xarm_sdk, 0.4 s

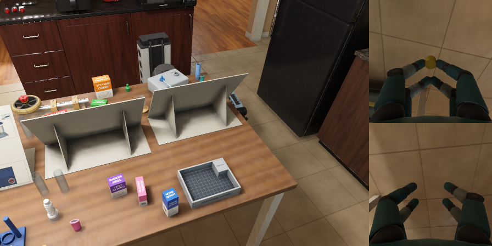R 127 -745 283, 0 0 -100, 13 99 0, 50, tips 19 -33 131, 19 33 131, -19 33 131, -19 -33 131. L 345 502 260, 1 1 -100, 99 16 1, 16, tips 19 16 130, 19 -16 131, -19 -5 127, -19 6 127. Base. Camera 1576 -543 1731, -68 32 -66, 40 91 3
right.set_servo_cartesian([126.7, -745.4, 283.4, -180.0, -0.1, 172.6])
right.set_gripper_position(380)
right.move_thumb(18.6, -33.1, 130.8)
right.move_index(18.6, 33.0, 131.1)
right.move_middle(-18.6, 33.0, 131.1)
right.move_ring(-18.6, -33.0, 131.1)
left.set_servo_cartesian([344.8, 502.2, 259.7, 179.2, -0.3, 99.1])
left.set_gripper_position(121)
left.move_thumb(18.6, 16.1, 130.2)
left.move_index(18.6, -16.0, 130.7)
left.move_middle(-18.6, -5.3, 126.9)
left.move_ring(-18.6, 6.4, 127.0)
base.move(0.0, 0.0, 0.0)

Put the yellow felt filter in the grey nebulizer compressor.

right.set_servo_cartesian([126.7, -745.3, 283.7, -180.0, -0.1, 172.6])
right.set_gripper_position(383)
right.move_thumb(18.6, -33.3, 130.8)
right.move_index(18.6, 33.3, 131.1)
right.move_middle(-18.6, 33.3, 131.1)
right.move_ring(-18.6, -33.3, 131.1)
left.set_servo_cartesian([348.3, 467.4, 304.7, 179.6, 0.1, 100.5])
left.set_gripper_position(10)
left.move_thumb(18.6, 3.6, 125.4)
left.move_index(18.6, 3.8, 122.5)
left.move_middle(-18.6, 2.2, 123.0)
left.move_ring(-18.6, -1.2, 123.3)
base.move(0.0, 0.1, 0.0)
